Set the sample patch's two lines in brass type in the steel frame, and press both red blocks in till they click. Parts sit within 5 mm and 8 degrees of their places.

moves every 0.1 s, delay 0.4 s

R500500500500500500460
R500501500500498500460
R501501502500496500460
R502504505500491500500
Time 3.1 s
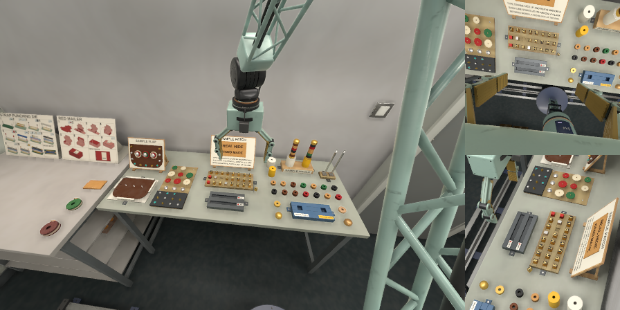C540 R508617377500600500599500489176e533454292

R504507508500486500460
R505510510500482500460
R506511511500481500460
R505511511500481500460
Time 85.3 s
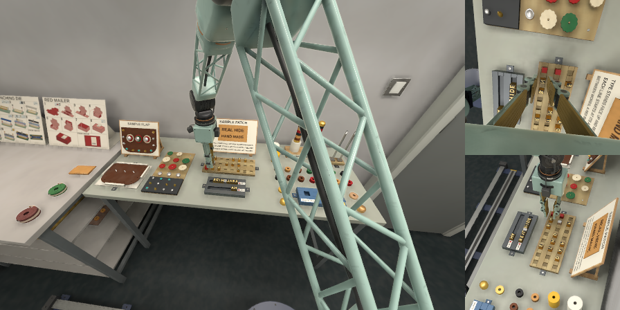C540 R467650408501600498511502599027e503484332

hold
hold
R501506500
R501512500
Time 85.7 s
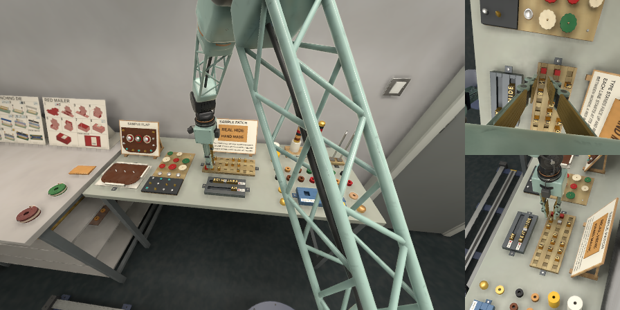C540 R467651408500600500511500599027e503484332

R501514500
R500509500
hold
R500501500
R500500499500500500487
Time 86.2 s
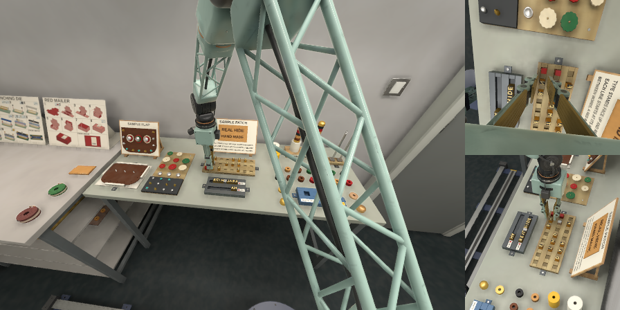C540 R467653408500600500511500599027e503485333

hold
R500500500
hold
R500499500
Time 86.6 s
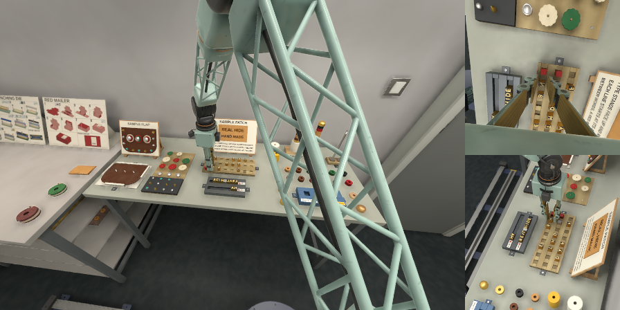C540 R467655408500600500511500599027e503486334

R500493500
R500486499
R504478494
R509476487
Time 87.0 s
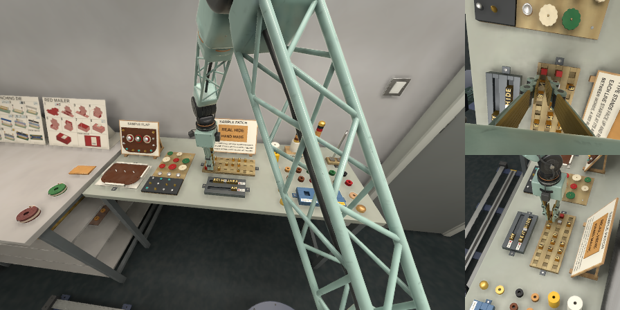C540 R467655408500600500511500599016e503486334

R517481475
R523492465
R527499460
R527499460
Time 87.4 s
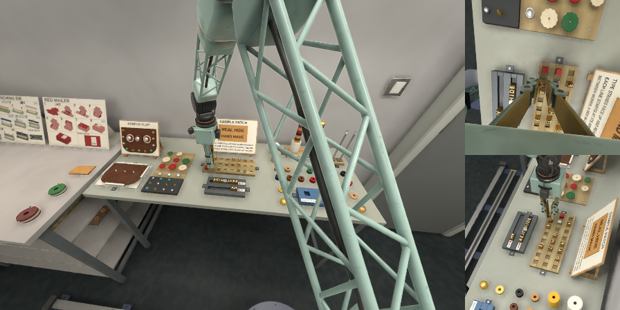C540 R468649406500600500511500599016e504483331

R527499459
R527500459
R525501462
R522502466
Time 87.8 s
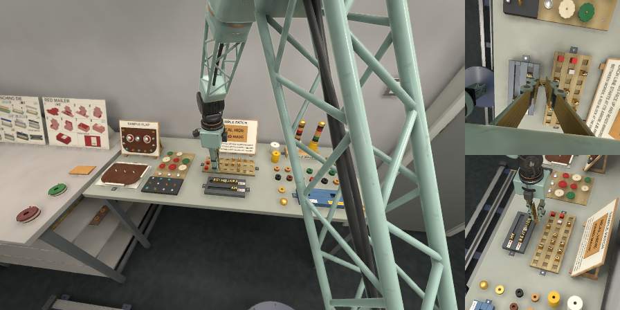C540 R478646392499600501511499599016e510474322

R515503477
R508505489
R502505497
R500503500
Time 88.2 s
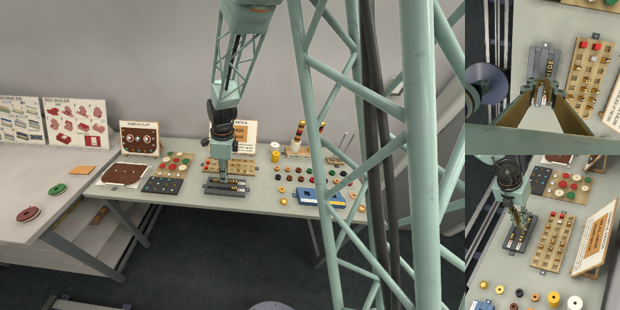C540 R488646376499600501511499599016e516467312

hold
hold
hold
R500505500
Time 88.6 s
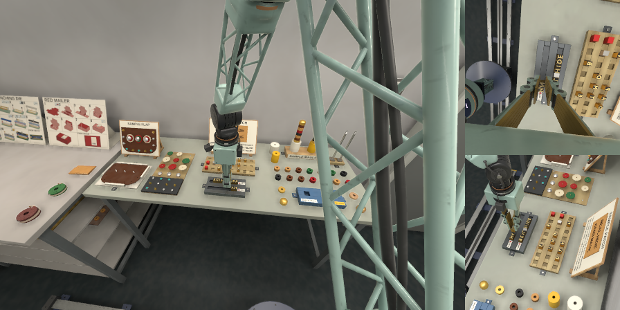C540 R491648371500600500511500599016e517465310

R500511500
R500514500
R500513500
R501510500
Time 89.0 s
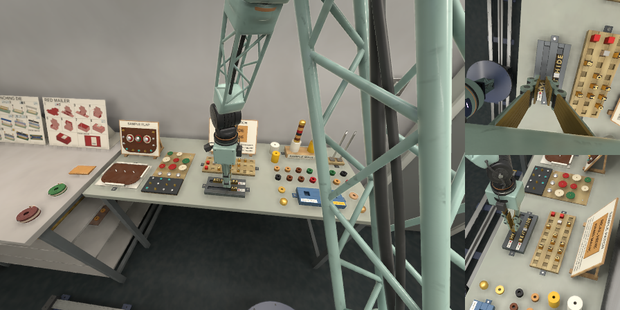C540 R491648372500600500511500599016e517465311

R501507500
R501503500
R501501500
hold
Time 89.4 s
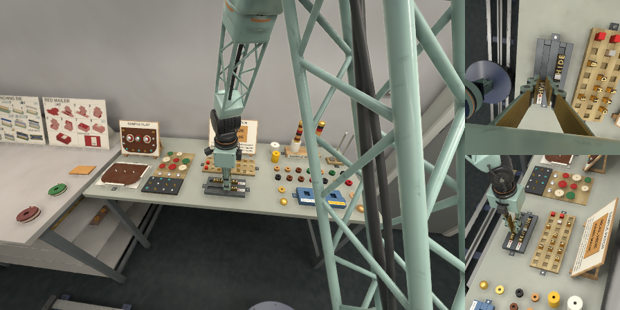C540 R491653372500600500511500599016e516468315

hold
hold
R500500500500500500511
hold
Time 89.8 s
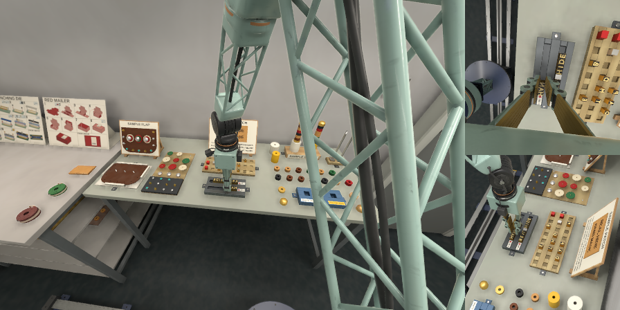C540 R492654372500600500511500599016e515469316

hold
hold
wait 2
R500497500
R500491500
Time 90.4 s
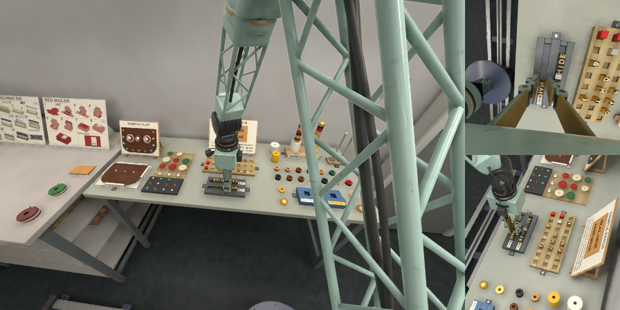C540 R492654372500600500511500599027e515469316

R502486504
R505484511
R510488522
R515495535
R519500545
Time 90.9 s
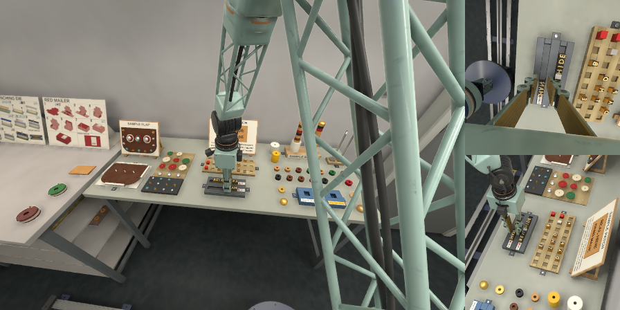C540 R492653372500600500511500599027e516468315

R520501549
R521500549
R521501549
R521501548
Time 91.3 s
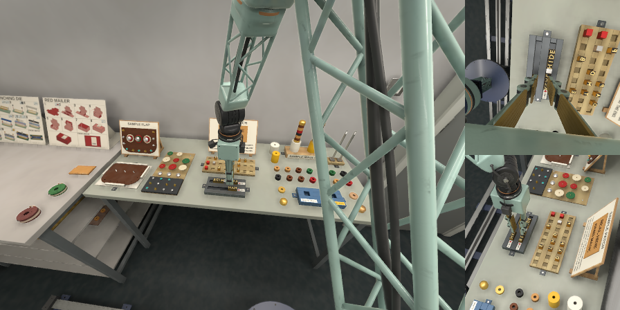C540 R495648380500600500511500599027e520468316

R520500548
R520501546
R519502544
R515504534
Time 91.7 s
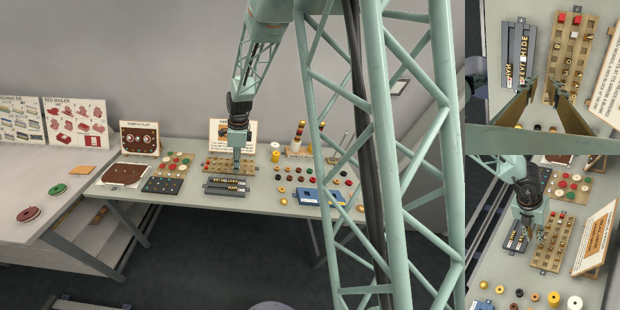C540 R504648400499600498511502599027e525474327

R508506520
R503506508
R500504502
hold
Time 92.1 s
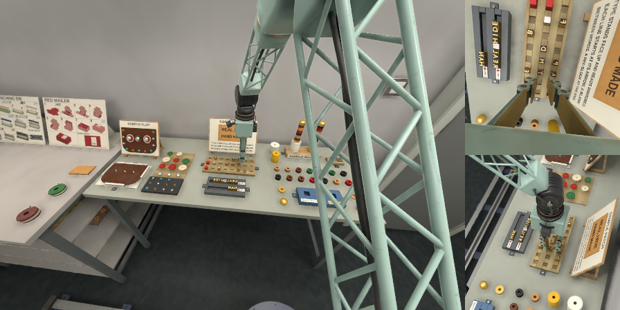C540 R512649418499600498511502599027e529481338

hold
hold
hold
R500507500
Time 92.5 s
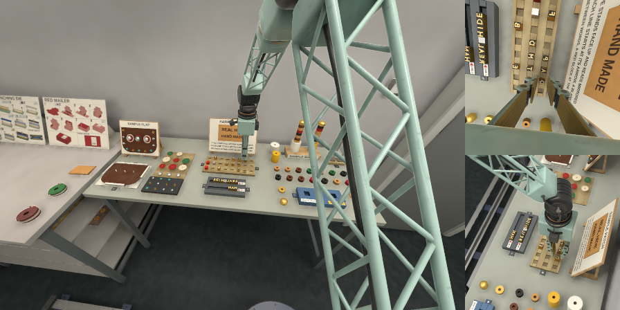C540 R514651424500600499511501599027e530484341

R500513500
R500514500
R500508500
R500503500
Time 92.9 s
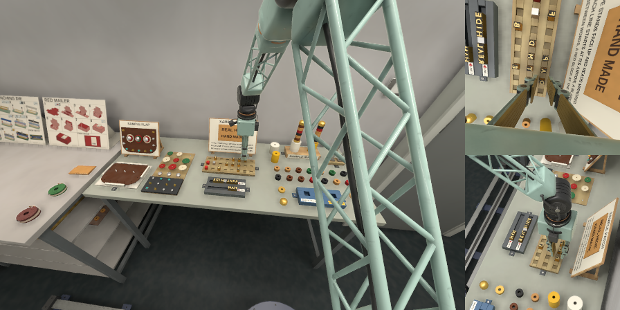C540 R514651424500600500511500599027e530484341

hold
hold
R500500500500500500487
hold
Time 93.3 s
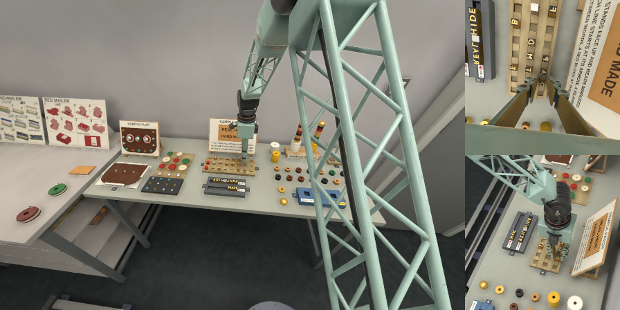C540 R514655424500600500511500599027e529486343

R500500500
hold
R500496500
R500490500
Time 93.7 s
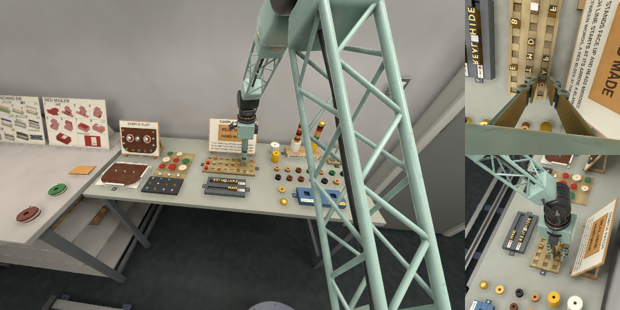C540 R514656424500600500511500599023e529486343

R498482496
R495476489
R488478478
R482486465
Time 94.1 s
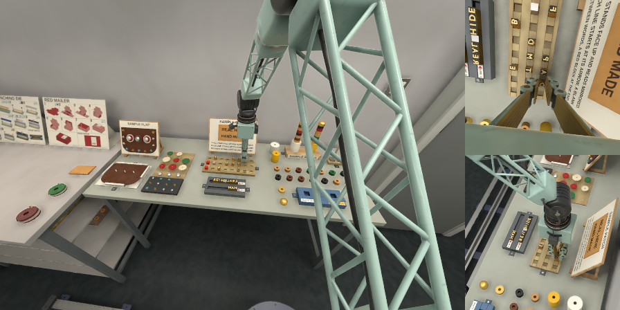C540 R514655424500600500511500599016e530486343

R477496456
R476499452
R475500452
R475500452
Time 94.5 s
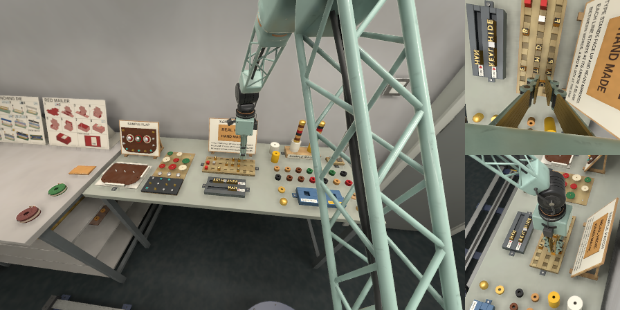C540 R511646418500600500511500599016e529480336

R476500452
R476500452
R477500454
R478501456
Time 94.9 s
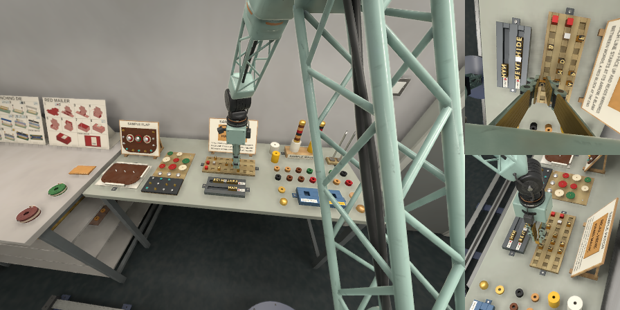C540 R501646399500600501511499599016e524473325

R483503466
R490506481
R496506493
hold
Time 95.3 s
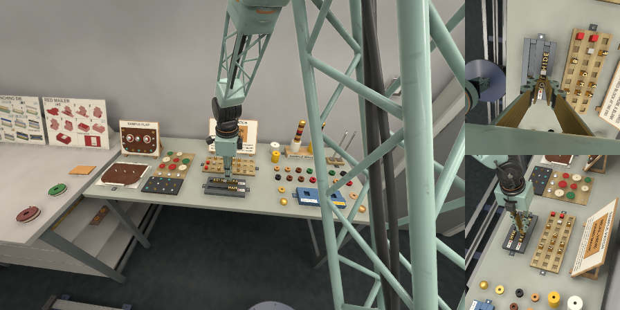C540 R491646379501600501511499599016e518467314

R500501500
hold
hold
R500506500
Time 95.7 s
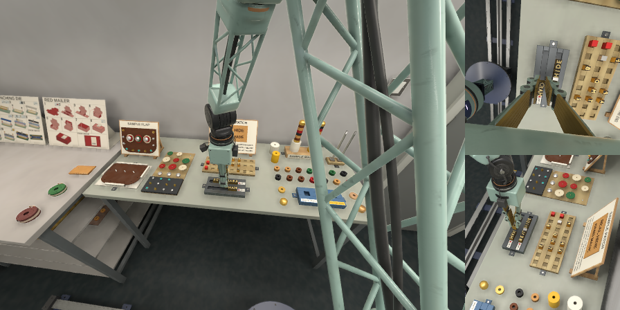C540 R487648372500600501511499599016e515466310

R500511500
R500514500
R500512500
R501510500
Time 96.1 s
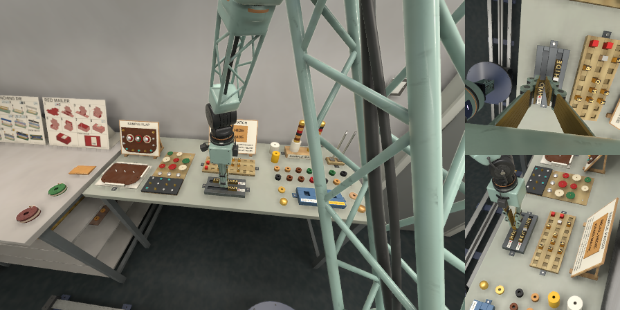C540 R487648372500600500511500599016e515466311

R502507500
hold
hold
hold
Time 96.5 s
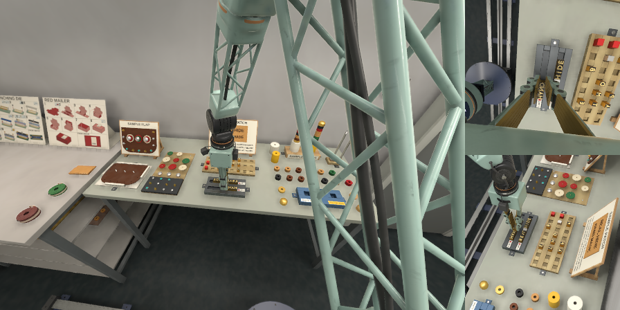C540 R487653372500600499511501599016e514468315

R500500500500500500511
hold
hold
hold
R500497500
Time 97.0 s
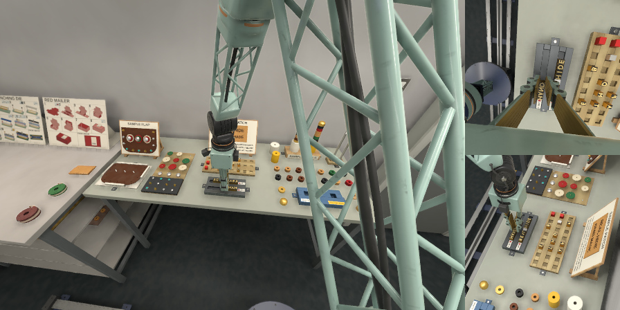C540 R488654372500600500511500599016e513469316

R500492500
R498486504
R495485511
R489488525
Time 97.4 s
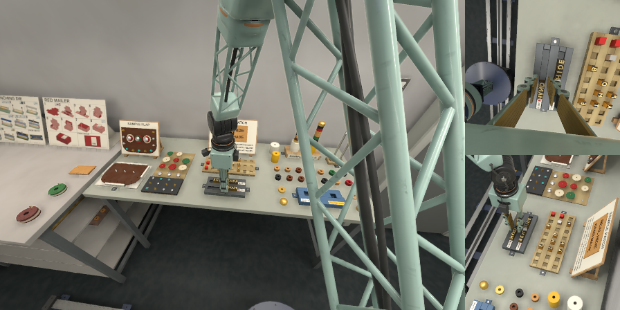C540 R488654372500600500511500599027e513469316

R484494539
R479499549
R478502552
R477501553
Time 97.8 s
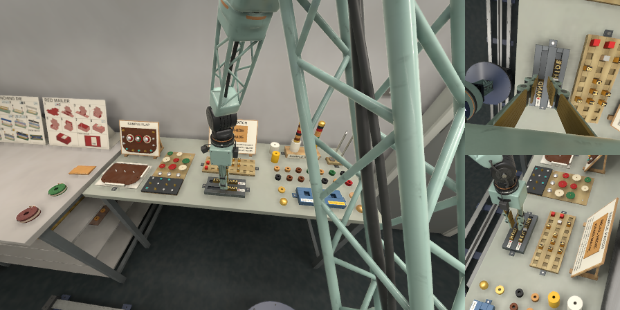C540 R487650374500600500511500599027e514468314

R477501554
R478501552
R480503548
R484504537
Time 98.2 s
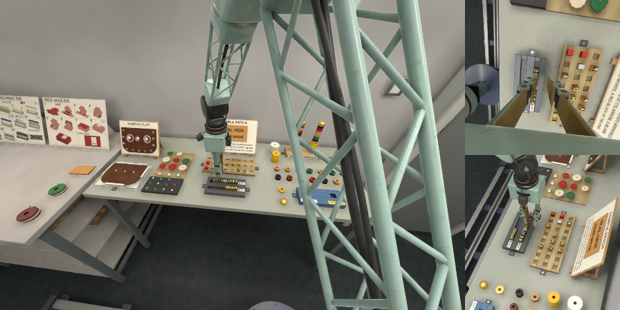C540 R480648392500600498511502599027e511474323

R490506522503500501500
R496506509
R499505502
R500503500
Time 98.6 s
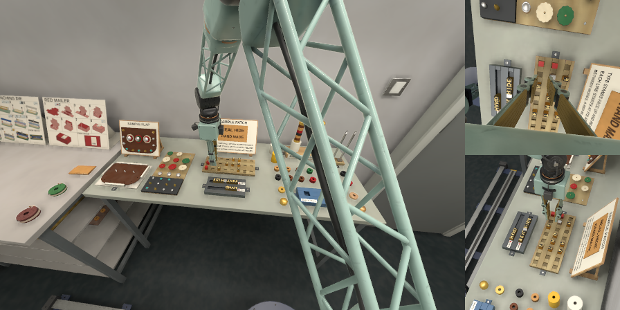C540 R471648412501600497511503599027e506485334

hold
hold
hold
R500507500
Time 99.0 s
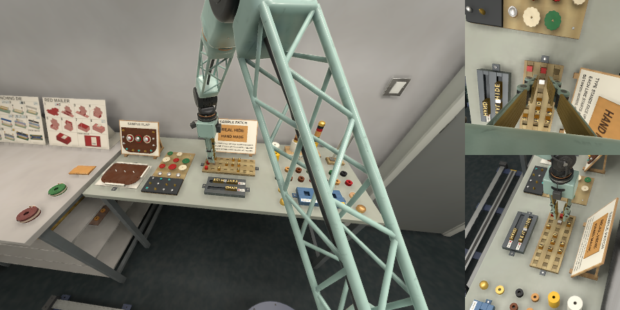C540 R468651419500600499511501599027e504489338

R500512500
R500514500
R500508500
R500503500
